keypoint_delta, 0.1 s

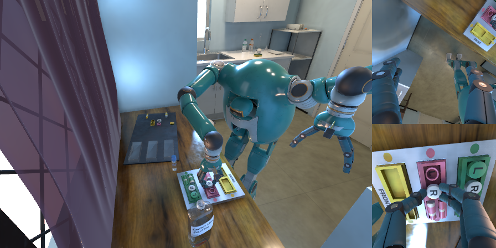R 92 644 543, -2 100 1, -98 -1 -22, 22, tips 0 -22 146, 12 17 146, -12 17 146. L 411 386 430, 0 100 0, -68 0 73, 126, tips 0 75 145, 12 -74 147, -12 -74 147. Base. Camera 689, -1 53 85, 100 2 0

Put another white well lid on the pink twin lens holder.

R500501500504501501495501499t500498500i500502500m500502500 L500500500
